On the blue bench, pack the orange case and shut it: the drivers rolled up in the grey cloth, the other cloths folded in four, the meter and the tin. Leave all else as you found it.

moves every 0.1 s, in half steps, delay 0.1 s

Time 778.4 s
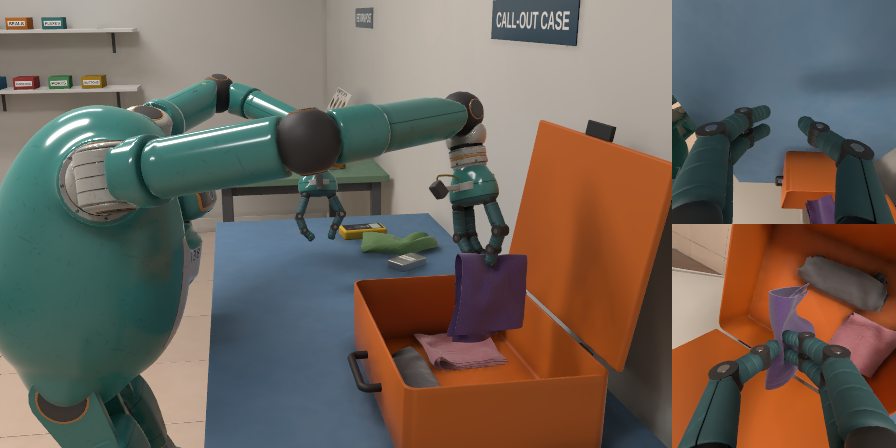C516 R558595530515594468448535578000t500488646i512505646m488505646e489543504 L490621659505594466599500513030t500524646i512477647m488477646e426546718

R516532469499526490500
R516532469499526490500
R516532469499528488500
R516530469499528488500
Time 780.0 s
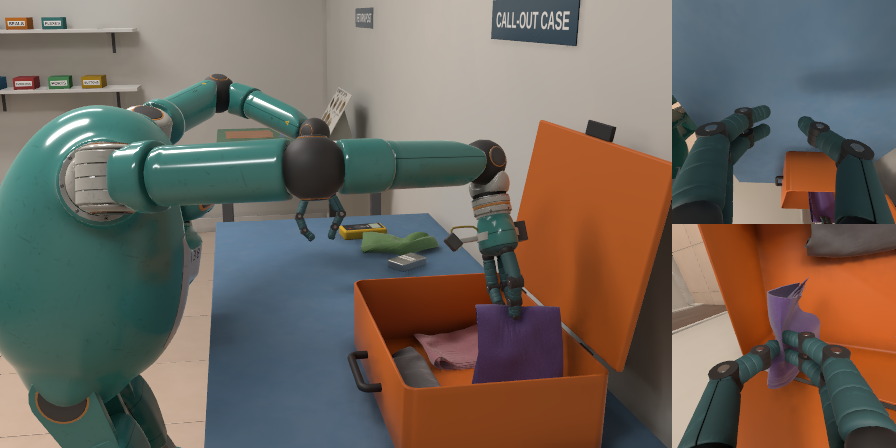C516 R566610515515590460492542590000t500488646i512505646m488505647e490551505 L490621659505594466599500513030t500524646i512477647m488477646e426546718

hold
hold
hold
hold
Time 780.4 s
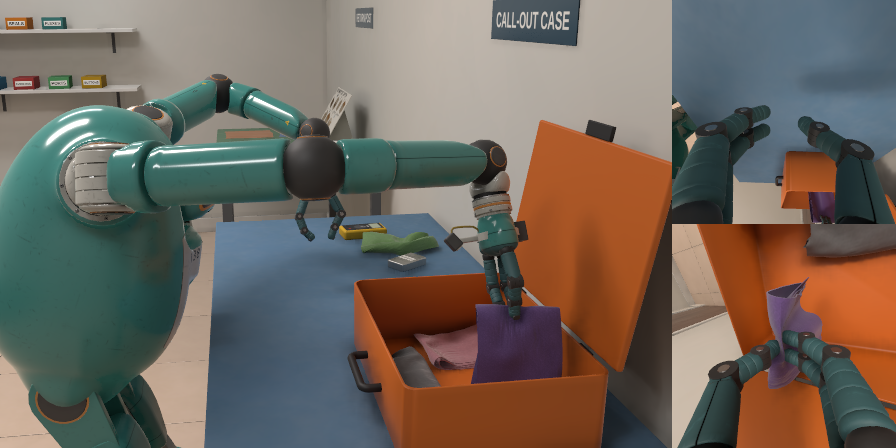C516 R566610515515590459493542591000t500488646i512505646m488505647e490551505 L490621659505594466599500513030t500524646i512477647m488477646e426546718

hold
hold
hold
hold
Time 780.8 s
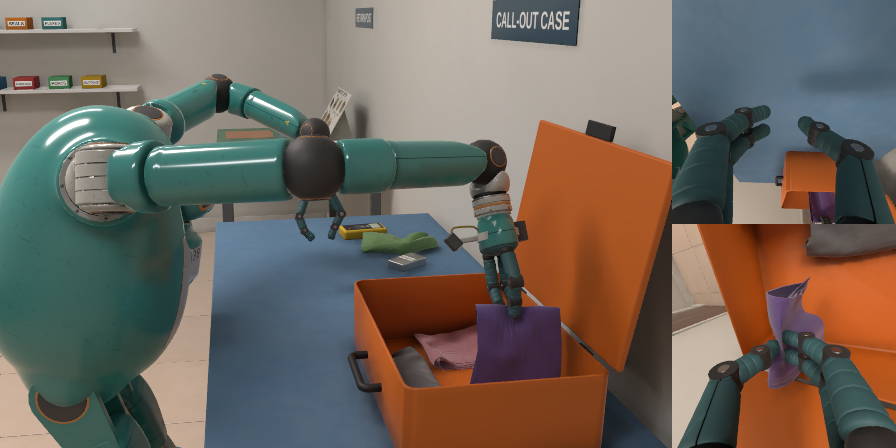C516 R566610515515590459493542591000t500488646i512505646m488505647e490551505 L490621659505594466599500513030t500524646i512477647m488477646e426546718

hold
hold
hold
hold
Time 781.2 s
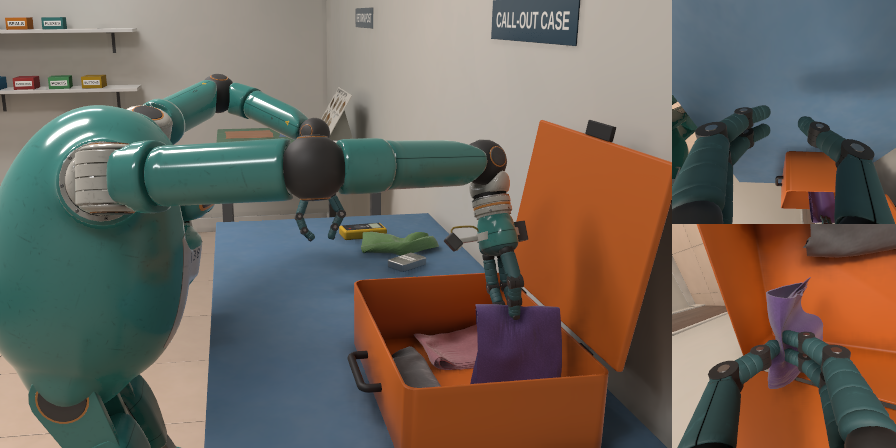C516 R566610515515590459493542591000t500488646i512505646m488505647e490551505 L490621659505594466599500513030t500524646i512477647m488477646e426546718

hold
hold
hold
hold
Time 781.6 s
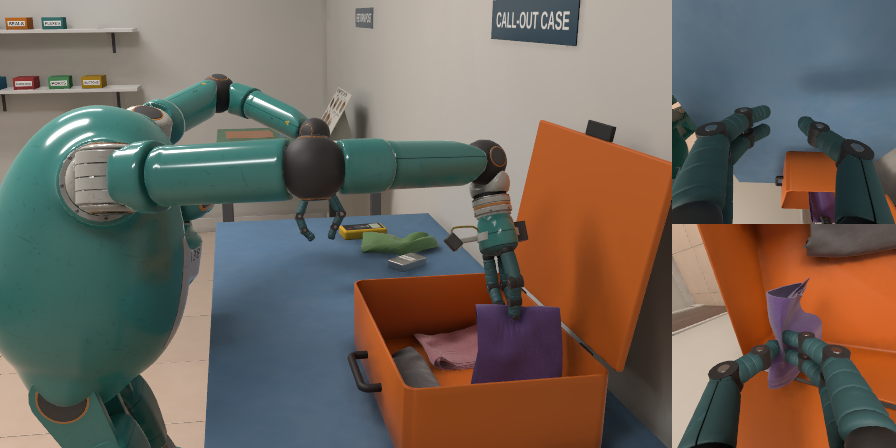C516 R566610515515590459493542591000t500488646i512505646m488505647e490551505 L490621659505594466599500513030t500524646i512477647m488477646e426546718

hold
hold
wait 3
R500500498
R503510490
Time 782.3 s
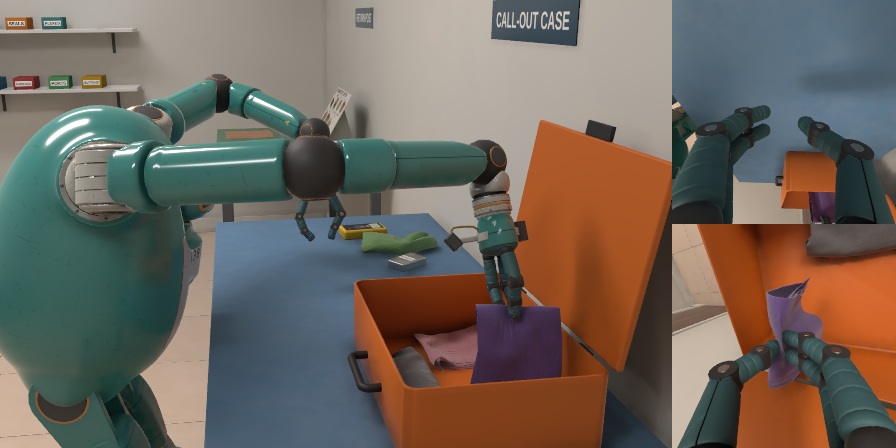C516 R566610515515590459493542591000t500488646i512505646m488505647e490551505 L490621659505594466599500513030t500524646i512477647m488477646e426546718

R503522478
R502526474
R502526472
R504526474
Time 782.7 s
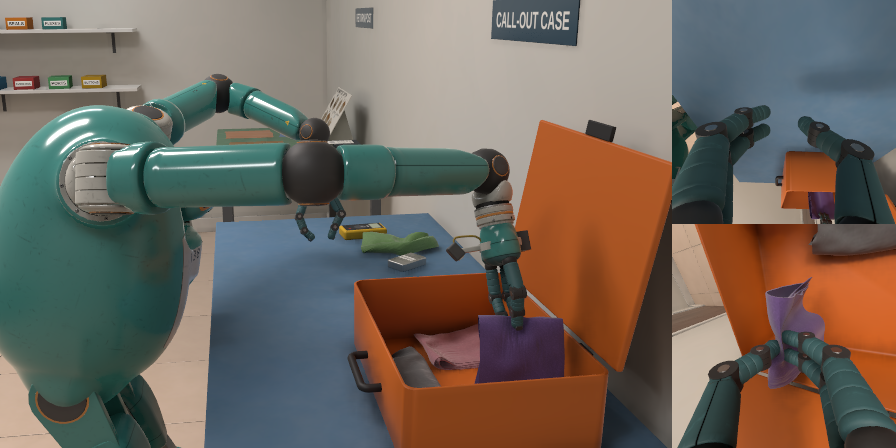C516 R566614512515590459493542591000t500488646i512505646m488505647e490553503 L490621659505594466599500513030t500524646i512477647m488477646e426546718

R501524476
R501522488
R500518504
R499516512
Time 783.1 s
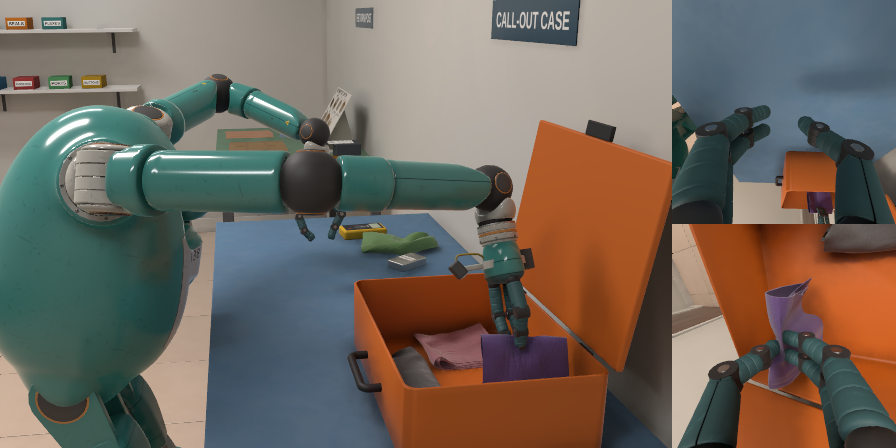C516 R567620507515590459493542591000t500488646i512505646m488505646e490556501 L490621659505594466599500513030t500524646i512477647m488477646e426546718

R497516514
R497514516
R497510520
R497508524
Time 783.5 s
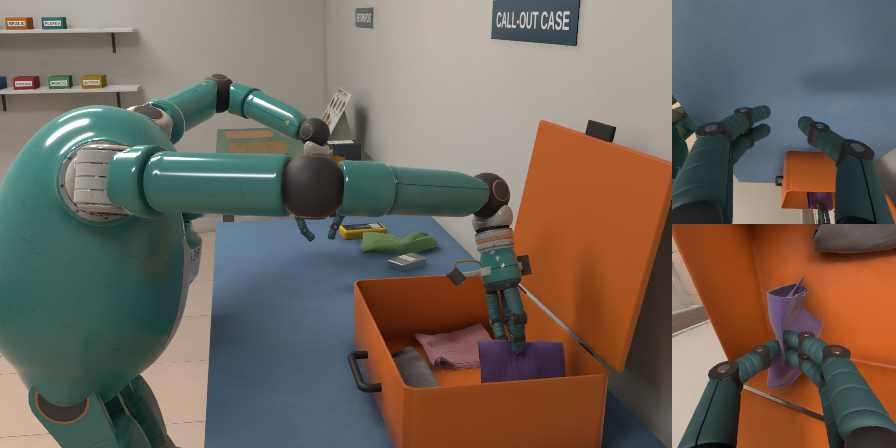C516 R566623510515590459493542591000t500488646i512505646m488505646e490558503 L490621659505594466599500513030t500524646i512477647m488477646e426546718

R497508524
R499508522
R499508522
R496510526
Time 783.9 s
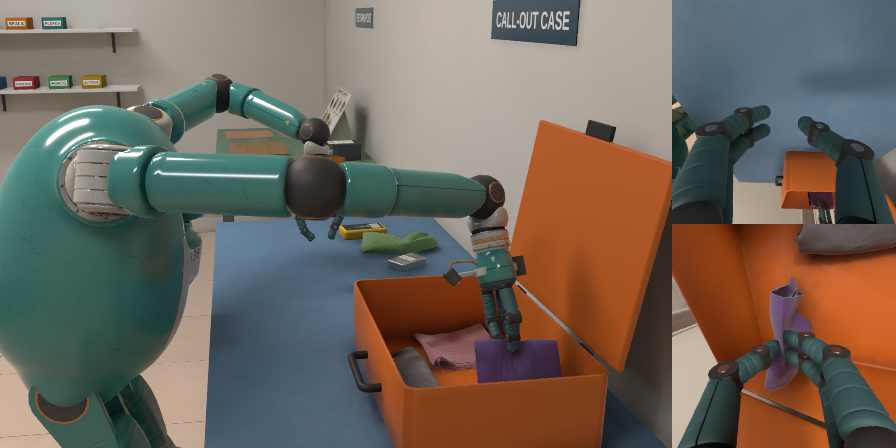C516 R566625515515590459493542591000t500488646i512505646m488505646e491559505 L490621659505594466599500513030t500524646i512477647m488477646e426546718

R496510528
R496512530e505500520
R496512530
R496512530
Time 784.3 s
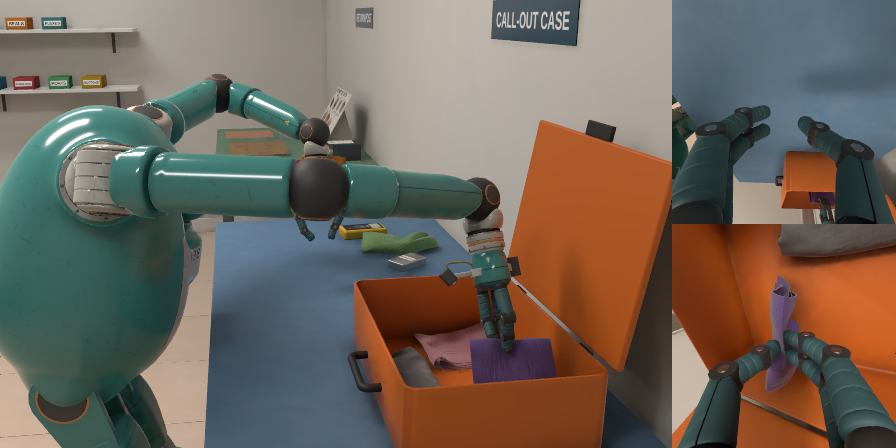C516 R565627521515590459493542591000t500488646i512505646m488505646e492560509 L490621659505594466599500513030t500524646i512477647m488477646e426546718

R496514530
R496516528
R496518526
R496518526
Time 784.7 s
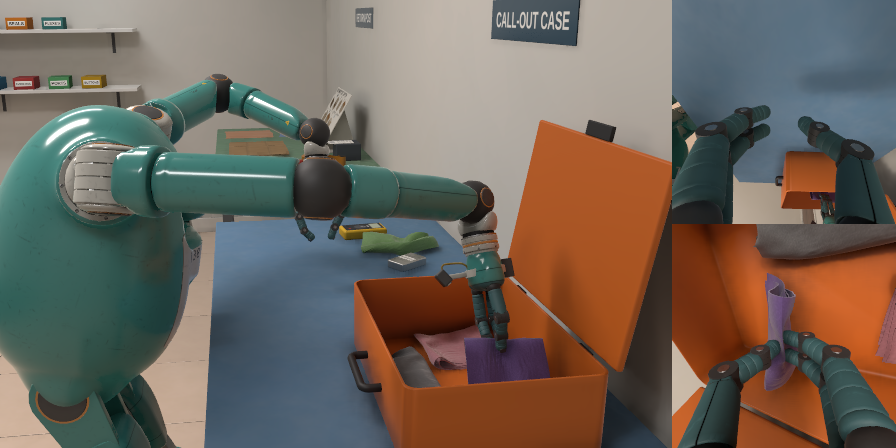C516 R564630528515590460493542591000t500488646i512505646m488505646e493561513 L490621659505594466599500513030t500524646i512477647m488477646e426546718

R498516526
R498518526
R496518526
R497516524
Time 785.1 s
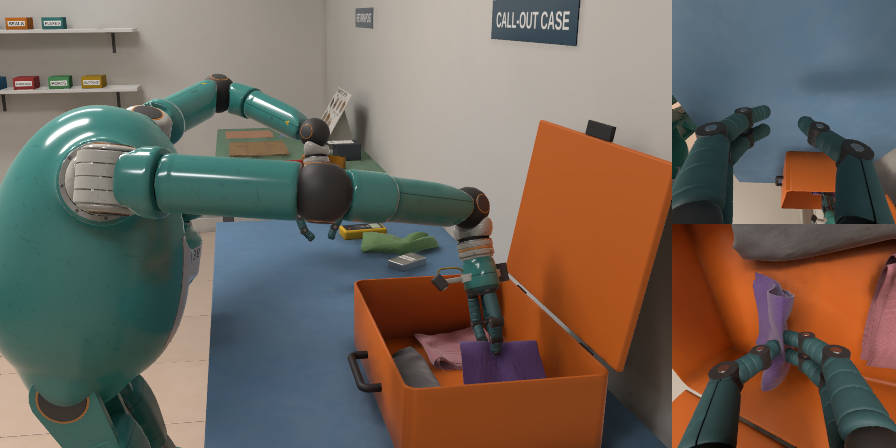C516 R563634533515590460493542591000t500488646i512505646m488505646e493564517 L490621659505594466599500513030t500524646i512477647m488477646e426546718

R497516522
R497516522
R497516520
R499516522
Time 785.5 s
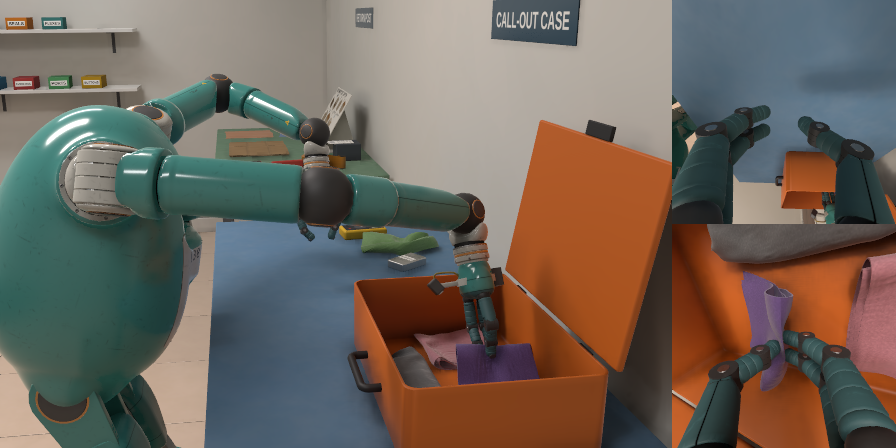C516 R562638538515590460493542591000t500488646i512505646m488505646e493566521 L490621659505594466599500513030t500524646i512477647m488477646e426546718

R499514520
R497510512
hold
hold
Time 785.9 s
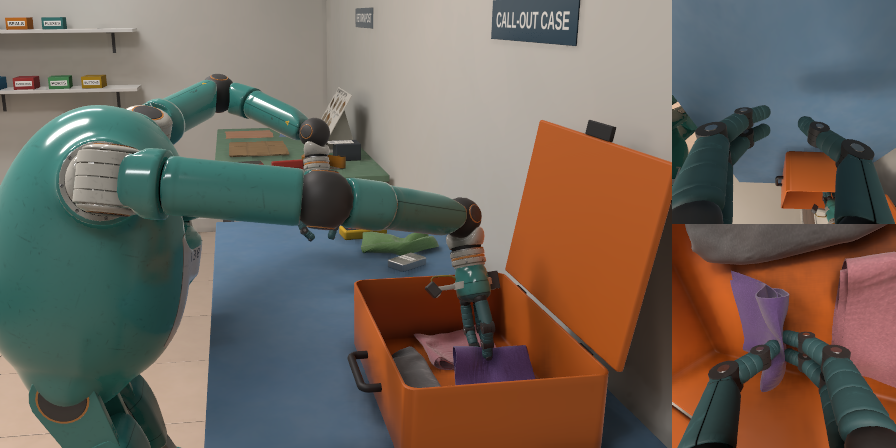C516 R562641542515590460493542591000t500488646i512505646m488505646e493568525 L490621659505594466599500513030t500524646i512477647m488477646e426546718

hold
hold
R499504510498500500500
R499510518
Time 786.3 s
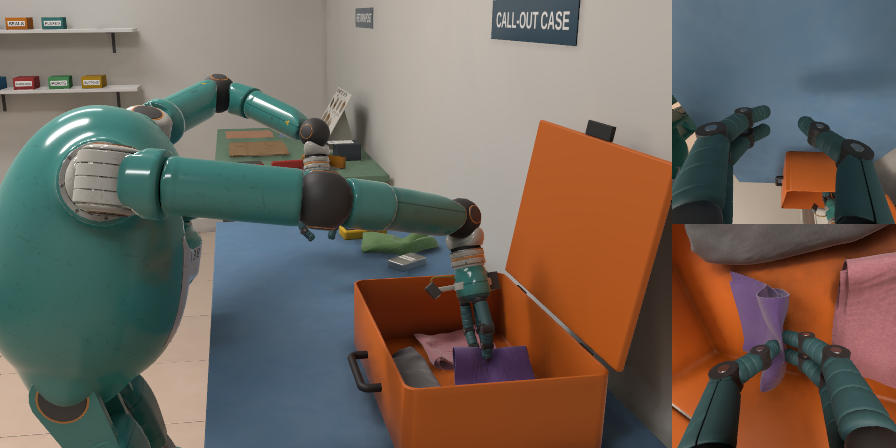C516 R562641542515590460493542591000t500488646i512505646m488505646e493568525 L490621659505594466599500513030t500524646i512477647m488477646e426546718

R499514522
R499514520
R499510518500500502500
R499508516500500504500
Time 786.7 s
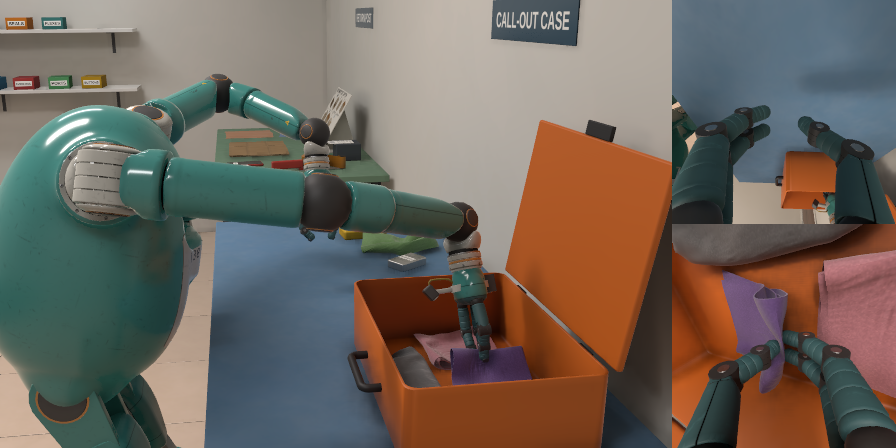C516 R561644547514590459493542590000t500488646i512505646m488505646e493570530 L490621659505594466599500513030t500524646i512477647m488477646e426546718

R499508518500498506500
R499508516500498506500
R499504510500500504500
hold
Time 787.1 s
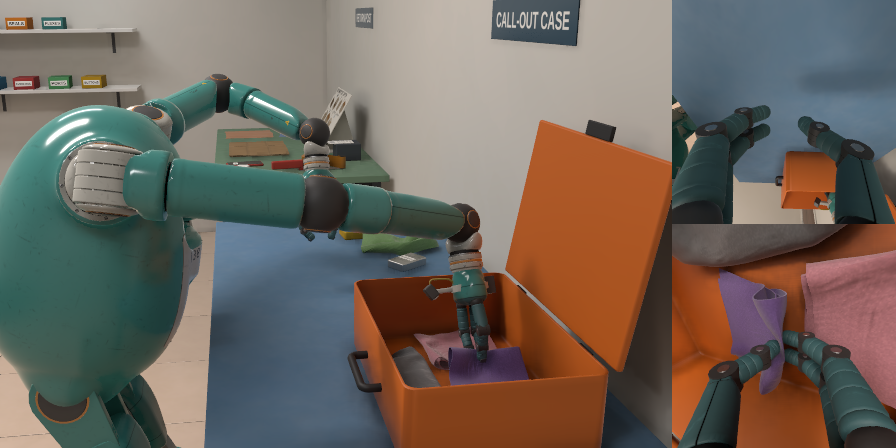C516 R561645550511590459490542590000t500488646i512505646m488505646e492573537 L490621659505594466599500513030t500524646i512477647m488477646e426546718

hold
hold
R500500500t500520490i500487493m500487493
R500500504t500507495i500499497m500499497
R500498506t500493499i500513500m500513500
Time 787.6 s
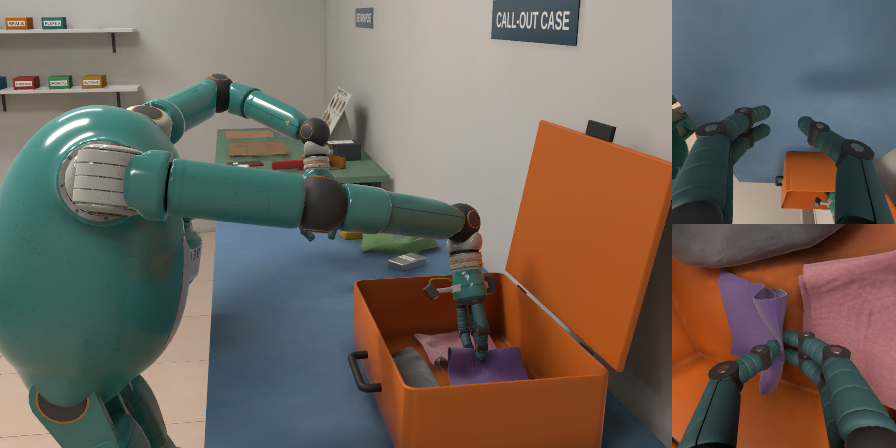C516 R561645550511590459490542590000t500488646i512505646m488505646e492573539 L490621659505594466599500513030t500524646i512477647m488477646e426546718

R500498508t500488500i500517500m500517500
R497500510t500486501i500518501m500518501
R497500510t500492501i500510501m500510501
R499498510i500504500m500504500
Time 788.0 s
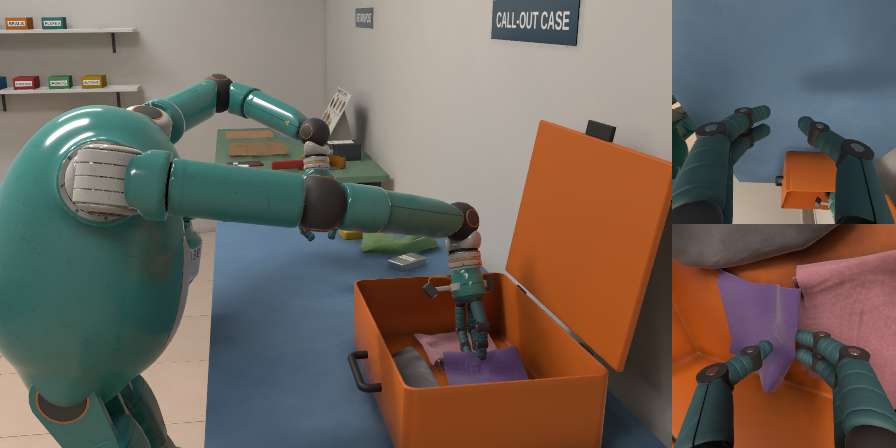C516 R561645552511590459490542590028t500477645i512522646m488522646e492573540 L490621659505594466599500513030t500524646i512477647m488477646e426546718

R499498510
R500498508i500499500m500499500
R500498508
R498498508
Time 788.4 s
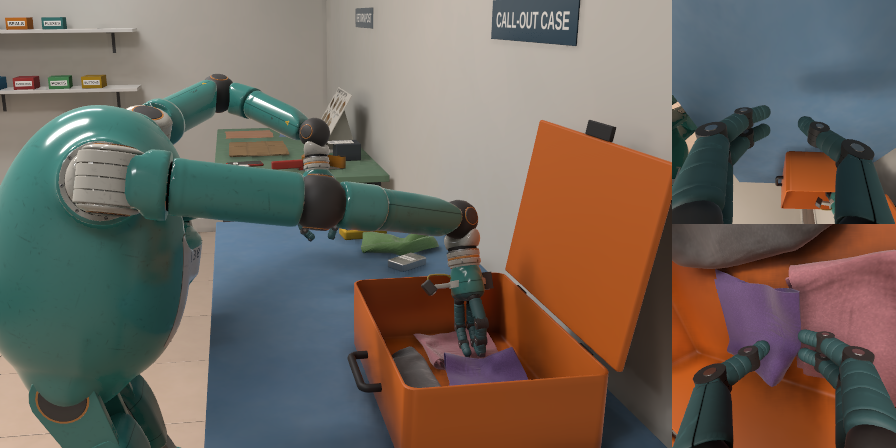C516 R561645554511590459490542590031t500475646i512523646m488523646e491573542 L490621659505594466599500513030t500524646i512477647m488477646e426546718

R498498508
R500496506
R500494506
hold
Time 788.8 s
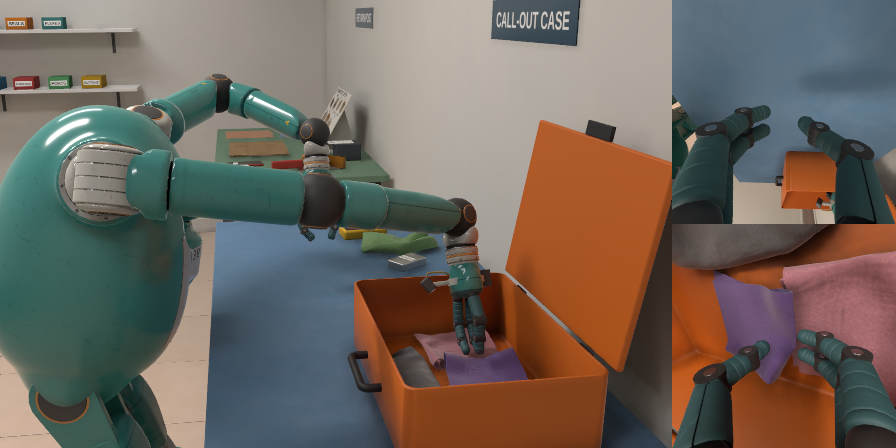C516 R560644556511590459490542590030t500475646i512523647m488523647e491573543 L490621659505594466599500513030t500524646i512477647m488477646e426546718

hold
hold
R500490498502500500500
R500480500506500500500
R500476500508500500500
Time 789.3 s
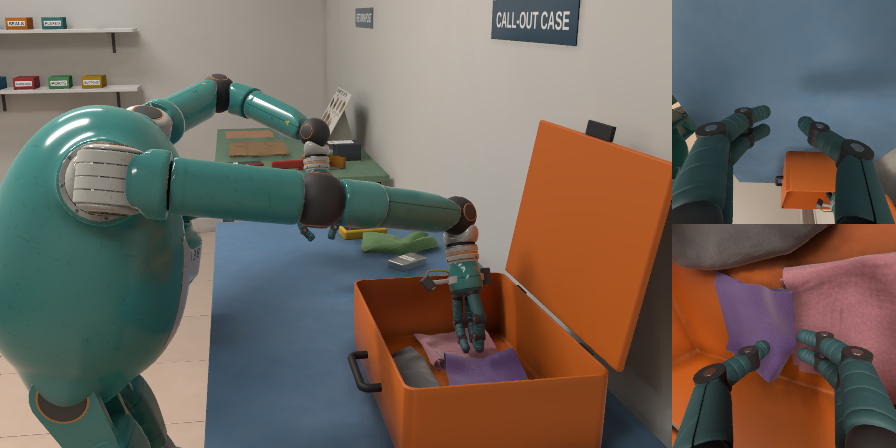C516 R560643556511591459490542590030t500475646i512523647m488523647e491572542 L490621659505594466599500513030t500524646i512477647m488477646e426546718

R498476500508500500500
R498476502508500500500
R498474500508498500500
R495456488512490503500
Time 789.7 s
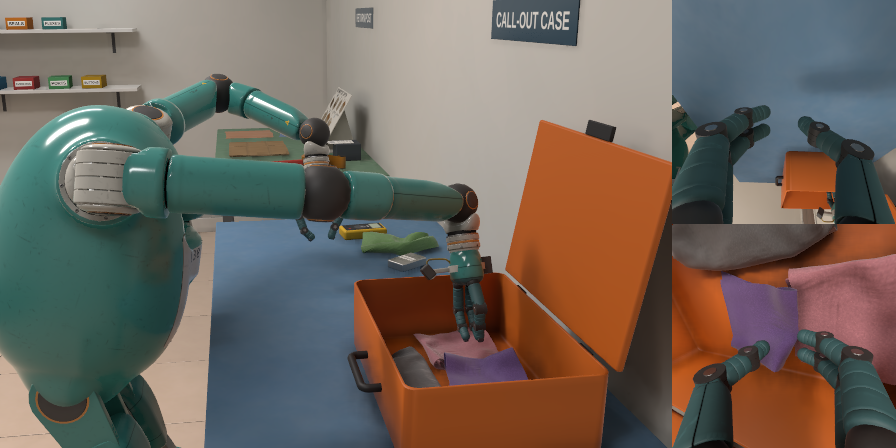C516 R560638556511593464490537593030t500475646i512523647m488523647e493568536 L490621659505594466599500513030t500524646i512477647m488477646e426546718

R489434477516482505500
R488426471516478507500
R486426471515476509500
R488426473515476509500
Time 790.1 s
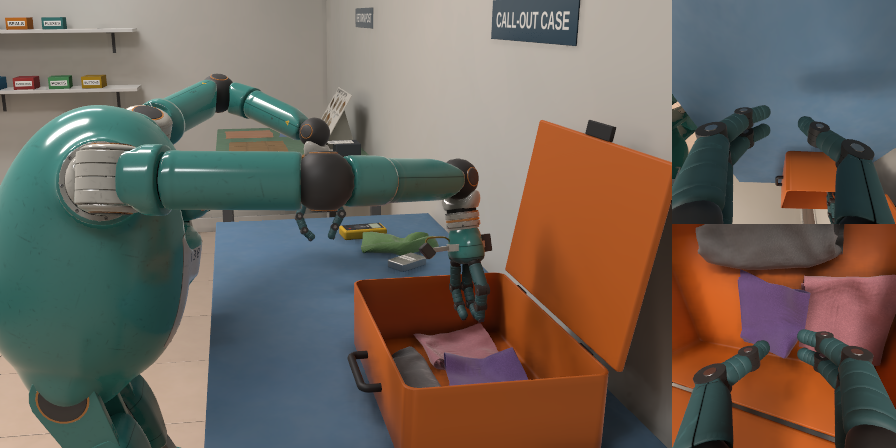C516 R558625552511596475478527594030t500475646i512523647m488523647e494559520 L490621659505594466599499513030t500524646i512477647m488477646e426546718

R489430477515478509500
R493460486510486507500
R496488494
R500500500
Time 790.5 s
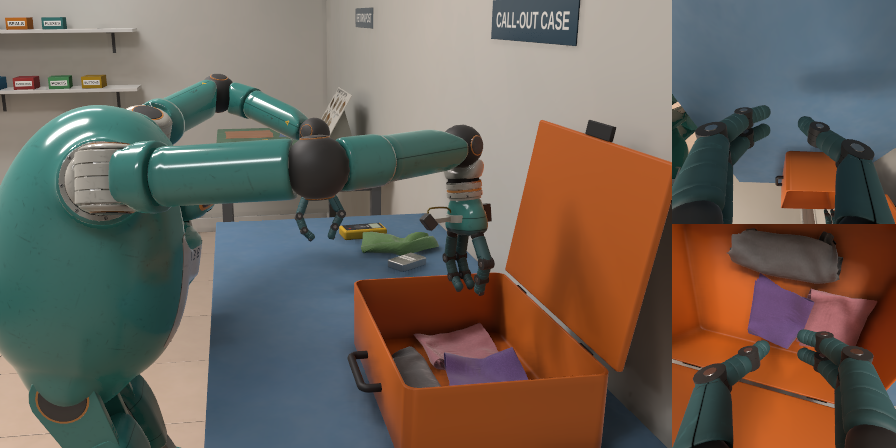C516 R556611548509599487463516591030t500475646i512523647m488523647e492552509 L490621659505594466599499513030t500524646i512477647m488477646e426546718

hold
R500500504500498500500t500498500i500502500m500502500 L502498498t500502500i500498500m500498500
R493500512500488500500 L515494487504500498500
R489500523498476498500i500502500m500502500 L529492478508498496500
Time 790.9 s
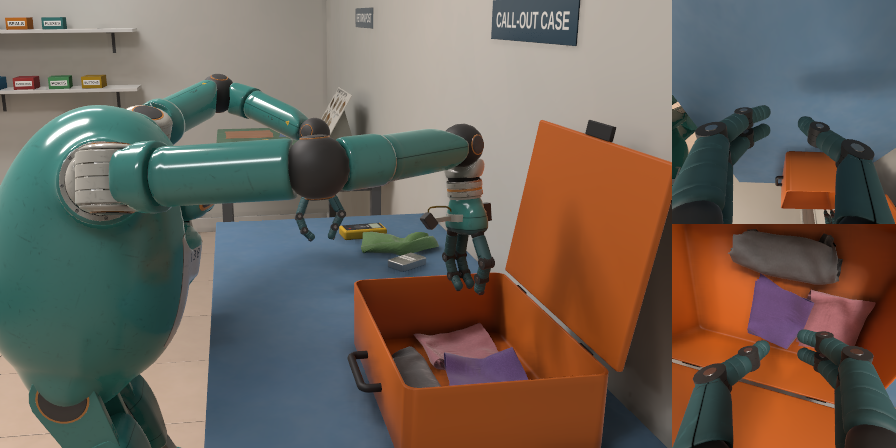C516 R556611548509599487462516591031t500475646i512523647m488523647e492552509 L490621659505594466599500513030t500525646i512477647m488477646e427546718

R488500527498470498500 L536490472508498494500
R488500527498470498500 L536492472508500494500
R486498527498470498500 L538490472508500494500
R486498527498468498500 L536490472508498494500
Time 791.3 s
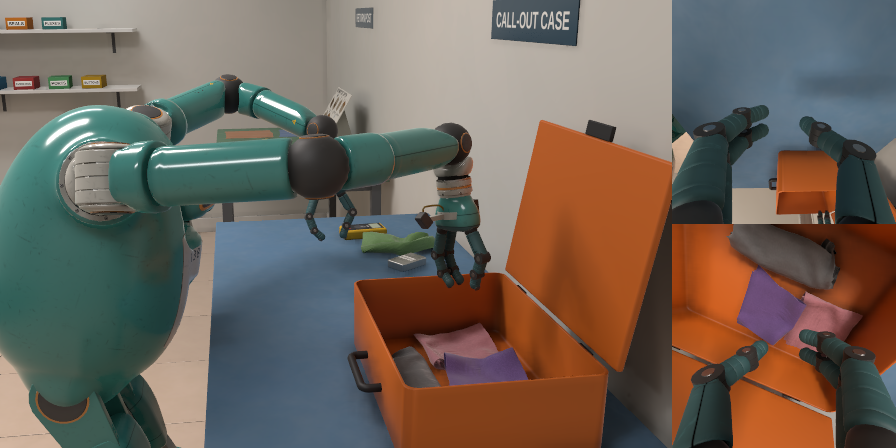C516 R553611554513598488445517581034t500474646i512525647m488525647e491552509 L497619654508596472599495513034t500526646i512475647m488475647e434547715

R486500527498468498500 L536490472510498495500
R486500527498470498500 L536492472510498495500
R488500527498470498500 L536490472508498494500
R488498529498470498500 L536490474508498494500
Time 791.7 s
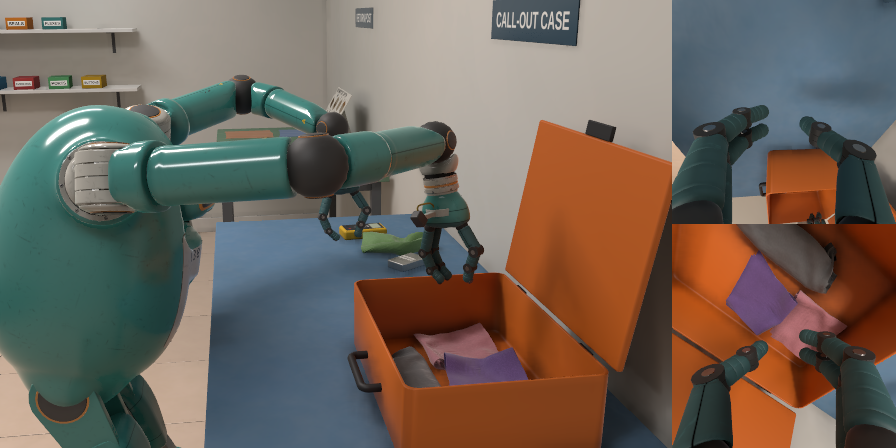C516 R550611560517598490427520566034t500474646i512525647m488525647e491551509 L505617648512597479599491514034t500526646i512475647m488475647e443546709

R486498529498470500500 L536490472508498494500
R486500527498468500500 L536490472508500494500
R486502527498468498500 L536492472510500495500
R486500527498470498500 L536492472510498495500
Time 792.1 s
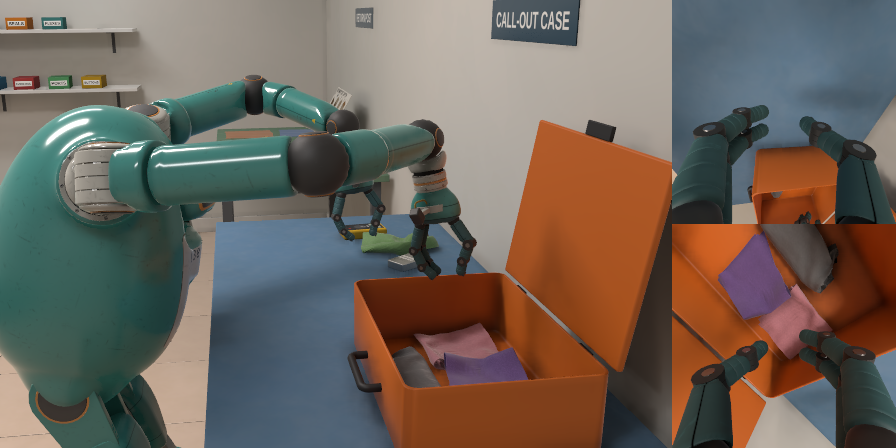C516 R548611566520598493414521546034t500474646i512525647m488525647e492551510 L513615642516598485598486514034t500526646i512475647m488475647e451546703

R486498527498470498500 L536490472508498494500
R488498529498470498500 L536490472508498494500
R488500529498470498500 L534492472508498494500
R486500527498468498500 L536490472508500494500e531488458
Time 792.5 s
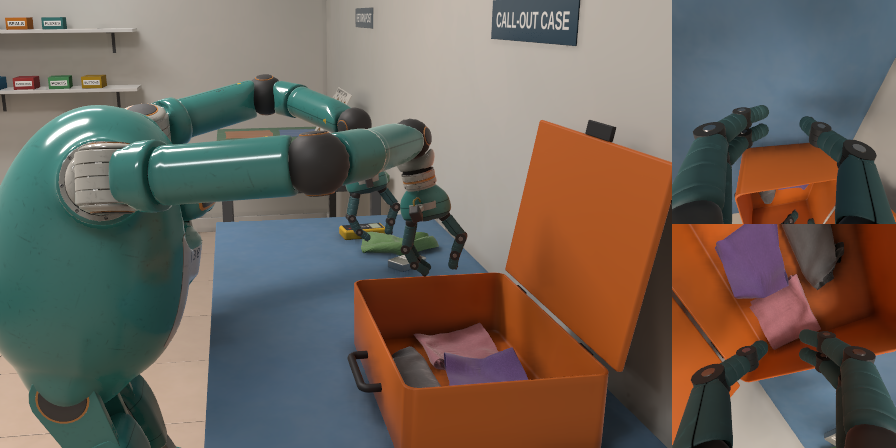C516 R545610572524597496406524525034t500474646i512525647m488525647e492551510 L522613636520598492597481514034t500526646i512475647m488475647e459545695

R486500527498468498500 L536490472508500494500
R488500527498470500500 L536490472510498495500
R488498527498470500500 L536490474510498495500
R488498525498472498500 L534492474508498494500
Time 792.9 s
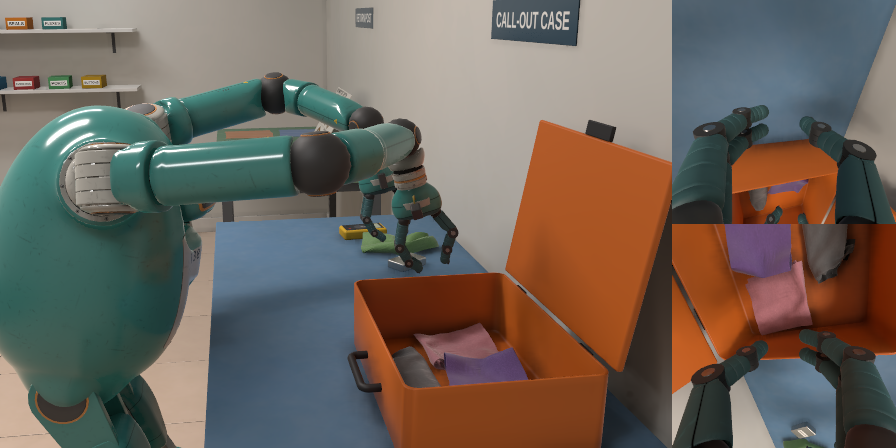C516 R542610579525597500403525501034t500474646i512525647m488525647e492551512 L530611630524597499596477513034t500526646i512475647m488475647e466543685

R491500515500482498500 L519496483
hold
hold
hold
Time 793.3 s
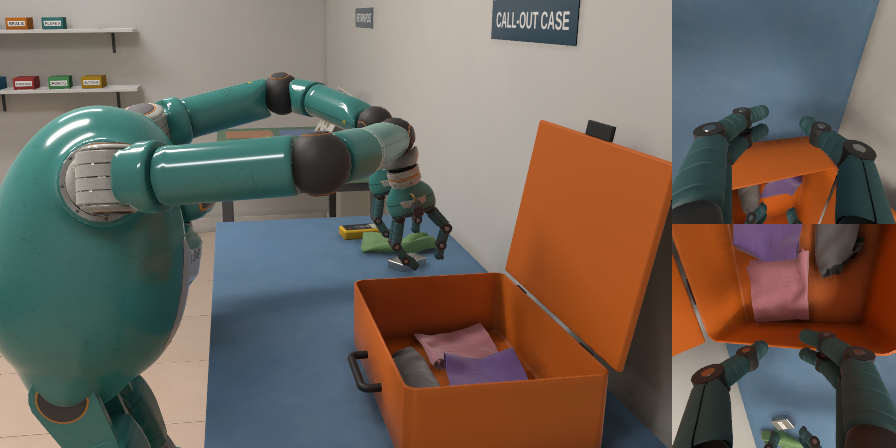C516 R540610582526596503404526488034t500474646i512525647m488525647e492551512 L534610627526597503596474513034t500526646i512475647m488475647e469543679

hold
B500501500
B500504500
B500507500
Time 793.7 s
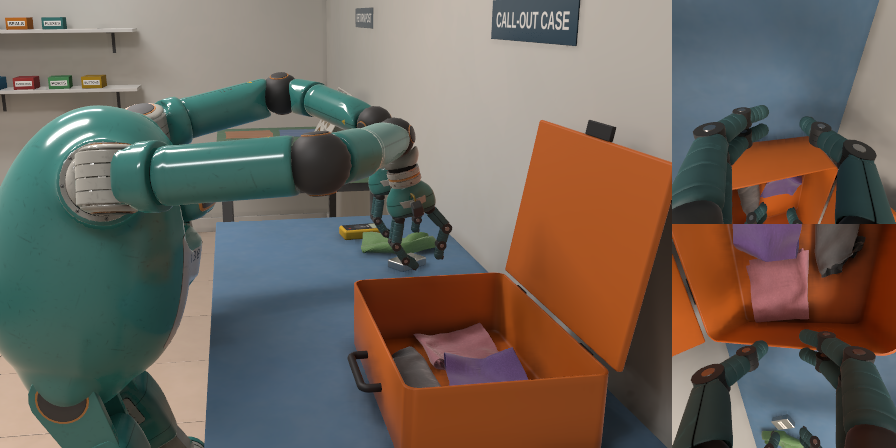C516 R540610582526597504404526488034t500474646i512525647m488525647e492551512 L534610627526597503596474513034t500526646i512475647m488475647e469543680

B500509500
B500512500
B500514500
B500516500
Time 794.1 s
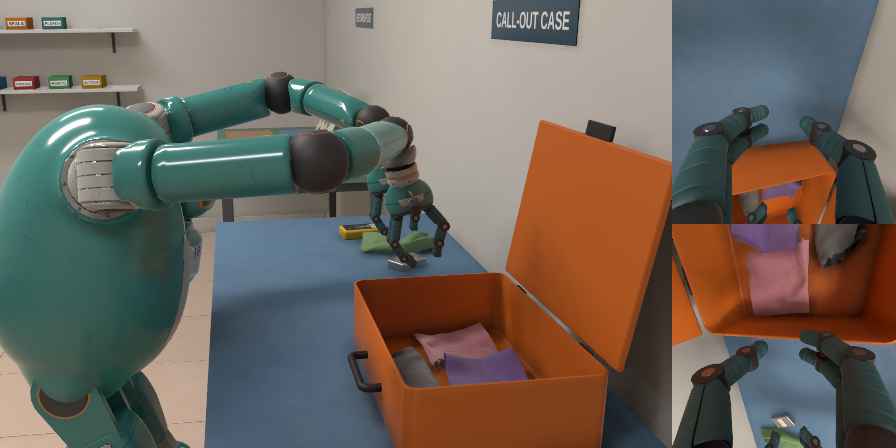C516 R540610587526597504404526488034t500474646i512525647m488525647e492551516 L533610631526597503596474513034t500526646i512475647m488475647e468543683

B500519500
B500521500
B500523499
B500526499
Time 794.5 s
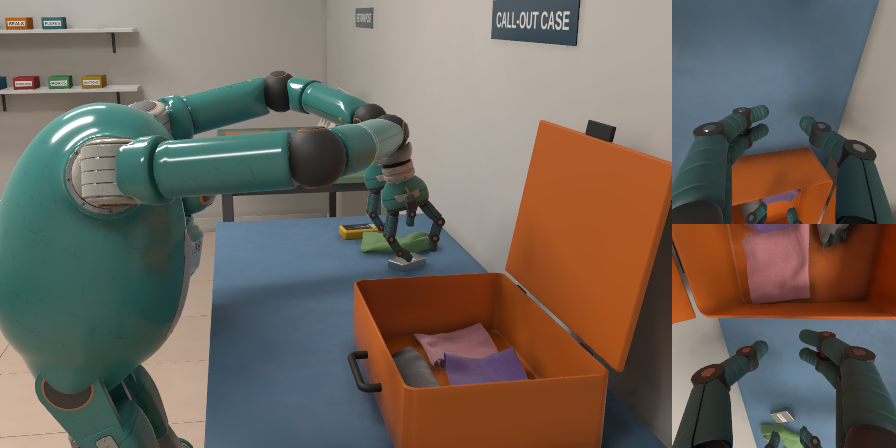C516 R538610595526597504404526488034t500474646i512525647m488525647e491551524 L532610640526597503596474513034t500526646i512475647m488475647e467543691

B501528500
B501529500
B500531500
B500532500
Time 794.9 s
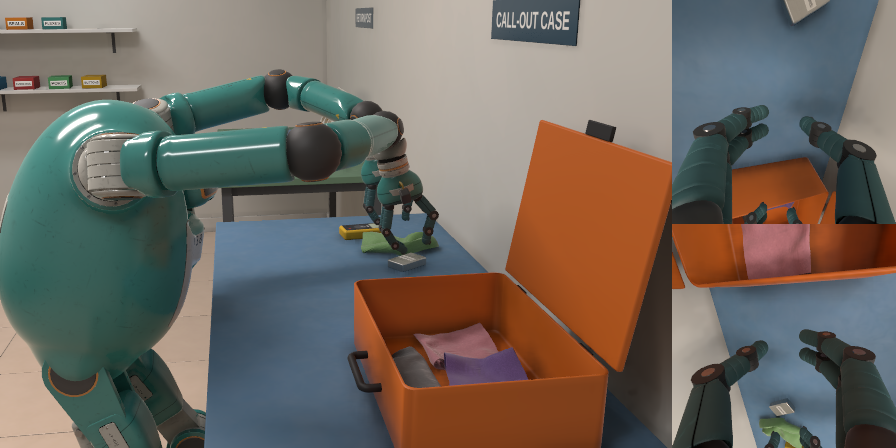C516 R537610608526597503404526488034t500474646i512525647m488525647e489551536 L531610652526597503596474513034t500526646i512475647m488475647e466543703

B500534500
B500535500
B500536499
B500537499
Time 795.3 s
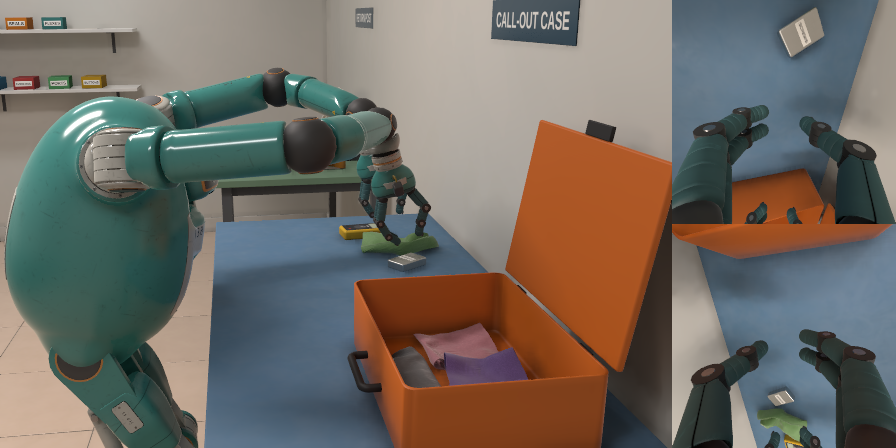C516 R535610623526597503404526488034t500474646i512525647m488525647e487551551 L529610667526597503596474513034t500526646i512475647m488475647e464543718

B500538500
B500539500
B501540500
B501540500
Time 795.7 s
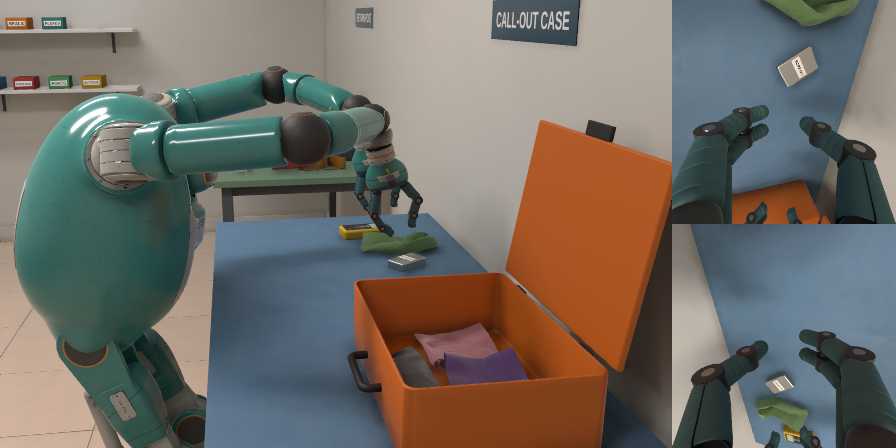C516 R533610639526597503404526488034t500474646i512525647m488525647e485551567 L527610684526597503596474513034t500526646i512475647m488475647e462543735

L502500500 B500539500
B500539499
B500539499
B500538500
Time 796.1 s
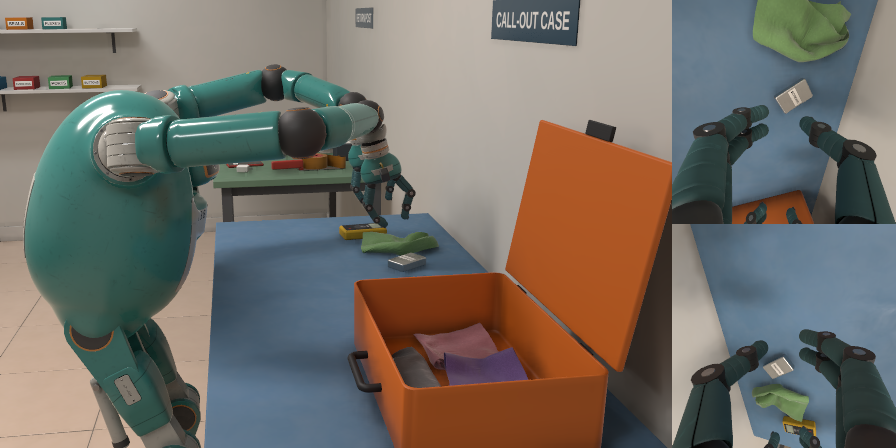C516 R531610656526597503404526488034t500474646i512525647m488525647e483551585 L525610701526597503596474513034t500526646i512475647m488475647e460543752

B500538500
B500537500
B500536499
B501535499
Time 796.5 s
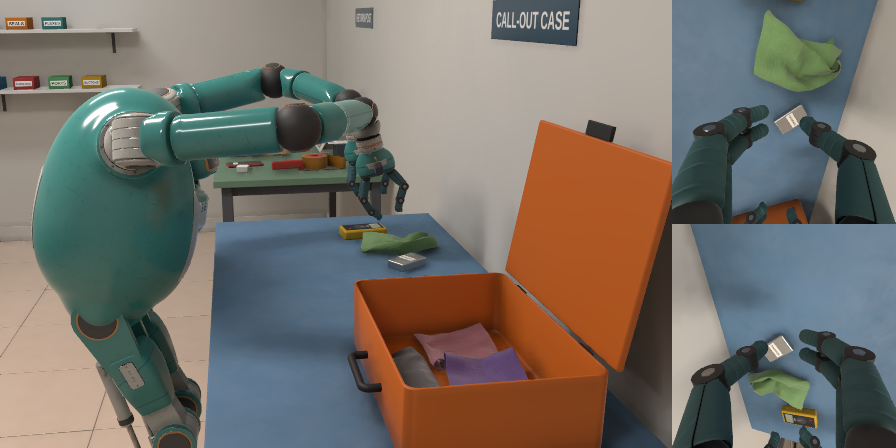C516 R529610673526597503404526488034t500474646i512525647m488525647e481551601 L523610718526597503596474513034t500526646i512475647m488475647e458543768

B501534500
B500533500
B500531500
B500529500
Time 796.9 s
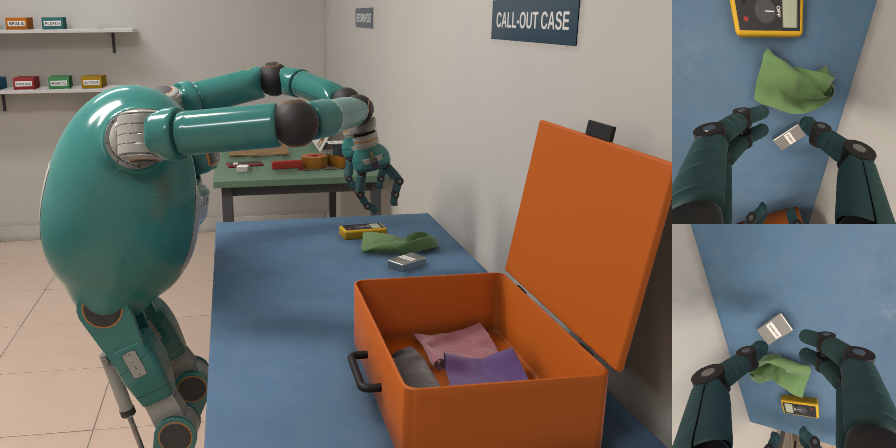C516 R527610688526597503404526489034t500474646i512525647m488525647e479551616 L522610732526597503596474513034t500526646i512475647m488475647e457543783

B500527500
B500525500
B500523500
B500521499
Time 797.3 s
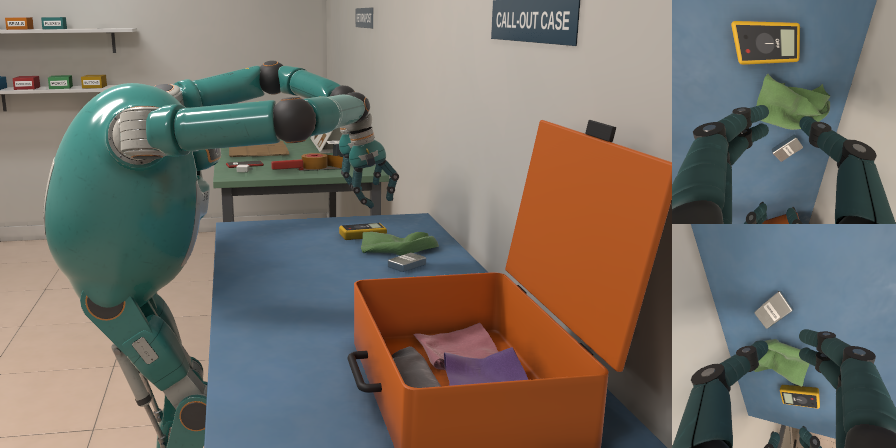C516 R526610699526597503404526489034t500474646i512525647m488525647e478551628 L520610744526597503596474513034t500526646i512475647m488475647e455543795

B500519499
B500517500
B500514500
B500511500
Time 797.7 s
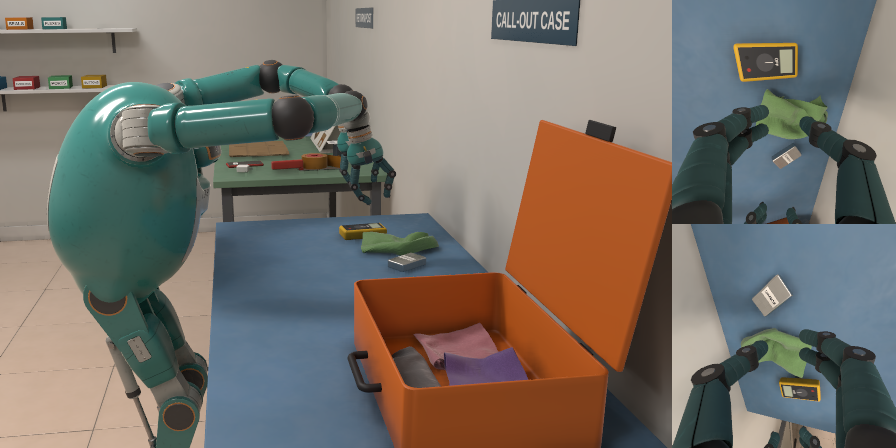C516 R525610707526597503404526489034t500474646i512525647m488525647e476551637 L519610752526597503596474513034t500526646i512475647m488475647e454543804

B500509500
B500506500
B500504500
hold
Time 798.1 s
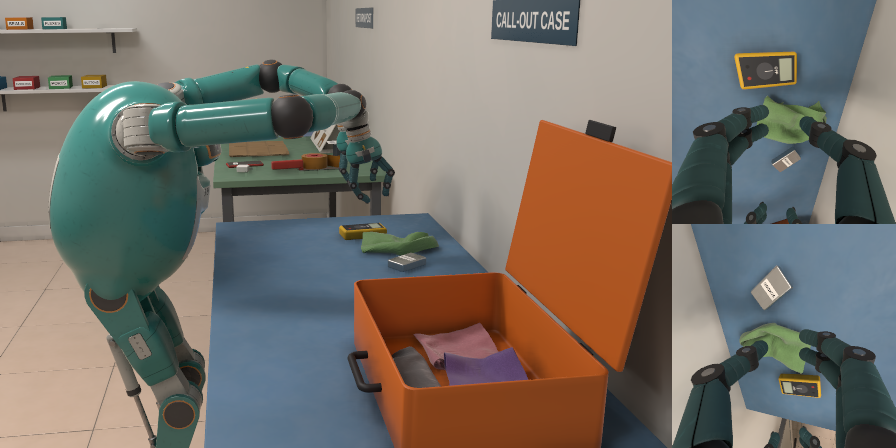C516 R524610710526597503404526489034t500474646i512525647m488525647e476551641 L519610755526597503596474513034t500526646i512475647m488475647e454543808

hold
hold
R486504473500500504500 L517520485t500494500i500506500m500505500
R471506446500498508500 L536540470
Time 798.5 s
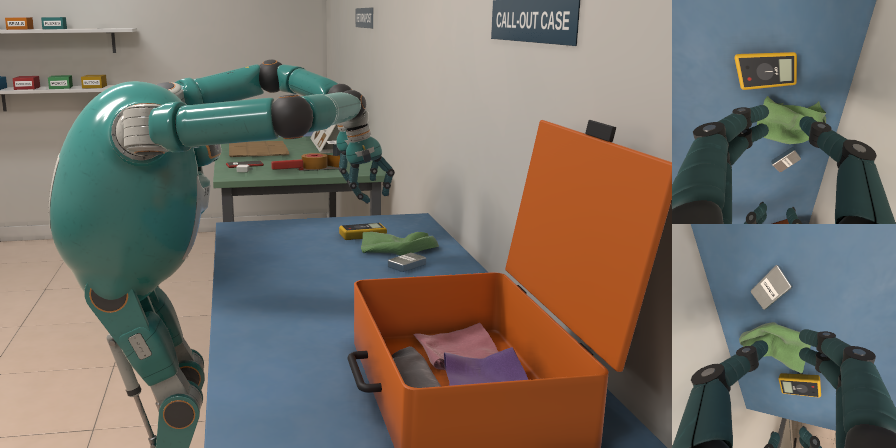C516 R524610710526597503404526489034t500473646i512525647m488525647e476551641 L519610755526596503596474513034t500526646i512475647m488475647e454543808

R468508434499498510500 L542548462t500494500i500506500m500505500
R468506434497500510500 L540546464t500497499i500502499m500501500
R466508438497500510500 L540546466t500491497i500507498m500506498
R467506442499498510500 L538546468500498500500t500499500i500501500m500502500
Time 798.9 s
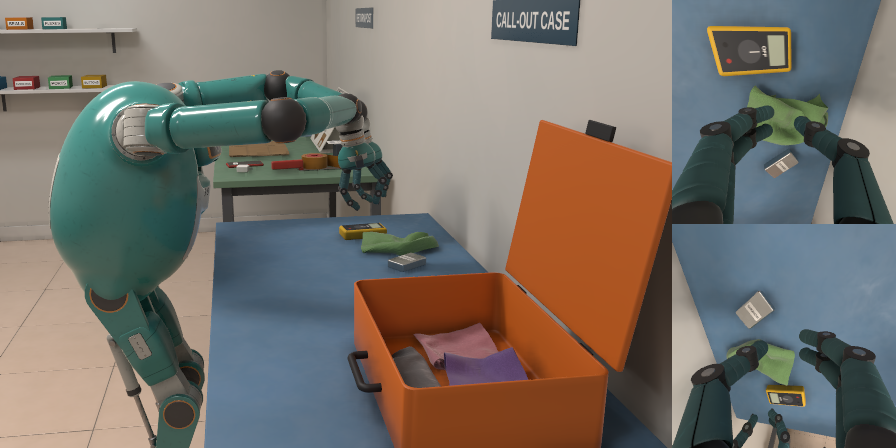C516 R517612696519598502403519488034t500473646i512525647m488525647e472551629 L528621747526597503596474512021t500519645i512481647m488480646e459550798

R473506452501498510500 L530540472
R478506465504500508500 L524534475
R479506475506500508500 L519532479
R481506475506498508500 L517532479
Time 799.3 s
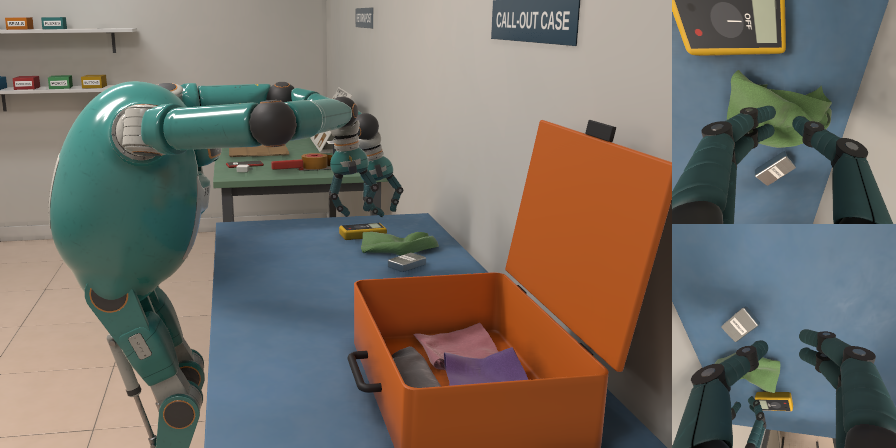C516 R511613686513599504402513487034t500473646i512525647m488525647e468552619 L535629741525597503596475513019t500518645i512483647m488482646e462557786

R481506475506498508500 L519530477
R481506475506500508500 L519530477
R481506475508500508500 L517532477
R481504475508500508500 L517532479
